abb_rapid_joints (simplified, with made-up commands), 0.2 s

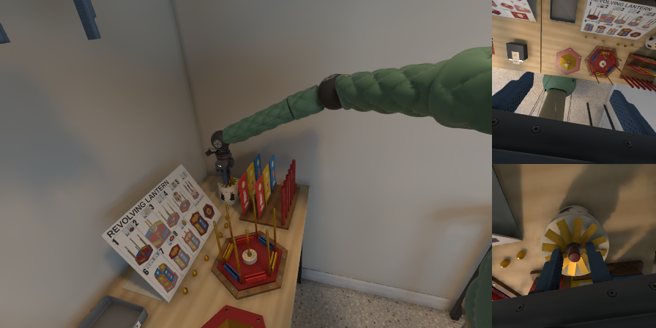R joints 76 57 -99 66 91 -67 2, 856 -639 121, 0 0 -100, 14 -99 0, 34. L joints 120 20 -93 89 -62 97 -110, 738 -65 746, 0 0 -100, 0 -100 0, 110. Torso joints 869. Base. Camera 350 162 710, 39 -79 -48, -92 -39 -9
T_ROB_R: MoveAbsJ [75.5,57.1,-99.1,66.4,90.9,-66.8,1.8], v10, fine, tool0;
T_ROB_R: g_MoveTo 33.7;
T_ROB_L: MoveAbsJ [120.4,20.1,-93.5,89.0,-61.9,97.1,-110.1], v10, fine, tool0;
T_ROB_L: g_MoveTo 110.0;
Set_torso [869.4];
Set_base [0.0,0.0,0.0];

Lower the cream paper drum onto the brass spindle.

T_ROB_R: MoveAbsJ [75.3,57.0,-99.1,66.4,90.8,-66.5,1.8], v20, fine, tool0;
T_ROB_L: MoveAbsJ [120.4,20.1,-93.4,89.1,-61.9,97.1,-110.0], v10, fine, tool0;
Set_base [-0.1,0.0,0.0];
